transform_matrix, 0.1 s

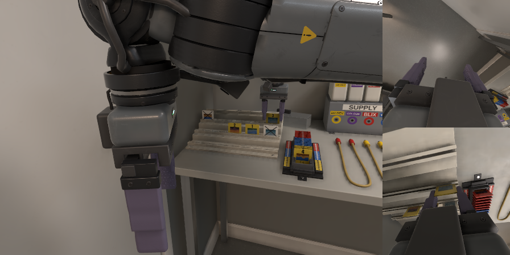R 213 -482 93, 1 0 -100, -93 36 -1, 49. L 539 199 221, 0 0 -100, 0 -100 0, 94. Base. Camera 487 438 397, 4 -94 -34, -100 -2 -6
right matrix: -0.357 -0.934 0.005 0.213 -0.934 0.357 -0.001 -0.482 -0.001 -0.005 -1.000 0.093; gripper: 0.049
left matrix: 1.000 0.000 0.000 0.539 0.000 -1.000 0.000 0.199 0.000 0.000 -1.000 0.221; gripper: 0.094
base: 0.000 0.000 0.000

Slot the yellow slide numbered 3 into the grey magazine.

right matrix: -0.358 -0.934 0.006 0.213 -0.934 0.358 -0.002 -0.482 0.000 -0.006 -1.000 0.100; gripper: 0.047
